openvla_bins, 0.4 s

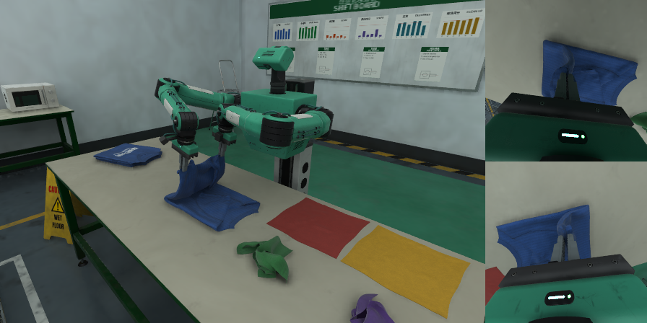R -245 25 1147, -17 84 51, -73 -46 51, 7. L -99 -38 1302, -17 85 50, 73 45 -51, 2. Base. Camera 1459, 0 -93 -37

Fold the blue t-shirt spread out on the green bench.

153 167 119 136 124 136 17 153 167 119 135 125 136 0 128 128 128
